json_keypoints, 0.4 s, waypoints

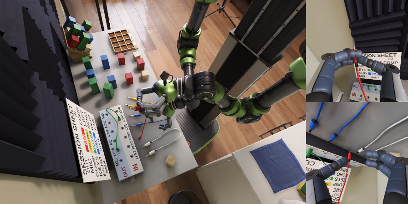R 433 -22 858, 61 14 -78, -45 87 -20, 36, tips 0 -27 129, 12 26 131, -12 26 131. L 548 -20 1227, 100 -1 -3, -2 -96 -29, 0, tips 0 7 126, 12 2 128, -12 -14 132. Base. Camera 679 177 1747, -32 -32 -89, -80 60 7
{"right": {"points": [359.7, -39.3, 951.6, 445.5, -46.7, 863.5, 420.1, 2.0, 852.5], "thumb": [0.0, -27.2, 129.5], "index": [11.5, 26.1, 130.8], "middle": [-11.5, 25.9, 130.9]}, "left": {"points": [427.7, -18.2, 1230.7, 547.4, -29.3, 1223.8, 547.9, -10.2, 1229.7], "thumb": [0.0, 7.2, 126.5], "index": [11.5, 2.1, 128.0], "middle": [-11.5, -13.7, 131.6]}, "base": [0.0, 0.0, 0.000]}

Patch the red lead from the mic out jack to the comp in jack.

{"right": {"points": [402.6, -36.3, 912.5, 504.7, -45.5, 844.2, 481.8, 2.1, 826.2], "thumb": [0.0, -26.8, 129.4], "index": [11.5, 26.2, 130.7], "middle": [-11.5, 26.0, 130.8]}, "left": {"points": [427.8, -18.1, 1230.7, 547.5, -29.2, 1223.7, 548.0, -10.1, 1229.6], "thumb": [0.0, 0.8, 122.9], "index": [11.5, 5.9, 125.8], "middle": [-11.5, -2.8, 125.5]}, "base": [0.0, 0.1, 0.000]}
